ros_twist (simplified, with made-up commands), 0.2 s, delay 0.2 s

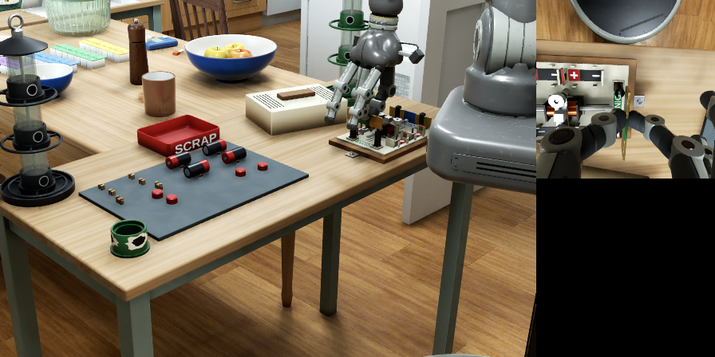R 349 -224 854, 5 12 -99, 39 91 13, 0, tips 0 -10 175, 30 95 176, 0 10 177, -30 94 176. Base. Camera -20 1280 1403, 34 -84 -42, -93 -37 1

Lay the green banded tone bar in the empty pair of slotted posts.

twist: {linear: {x: -0.002, y: -0.004, z: -0.015}, angular: {x: 0.00, y: 0.00, z: 0.00}}
gripper: {position: 0.000}
thumb: {thumb_x: 0.000, thumb_y: 0.000, thumb_z: 0.000}
index: {index_x: 0.000, index_y: 0.000, index_z: 0.000}
middle: {middle_x: 0.000, middle_y: 0.000, middle_z: 0.000}
ring: {ring_x: 0.000, ring_y: 0.000, ring_z: 0.000}
cmd_vel: {linear: {x: 0.000, y: 0.000}, angular: {z: 0.00}}
